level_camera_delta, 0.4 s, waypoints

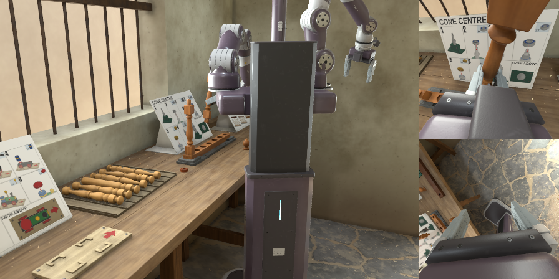R 646 166 1668, 0 96 27, 70 19 -69, 94. L -4 328 1989, -88 43 21, 34 27 90, 28. Base. Camera 1378, 0 26 97, 100 1 0

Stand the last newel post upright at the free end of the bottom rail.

R500500500 L590554559525509487472 B500500500
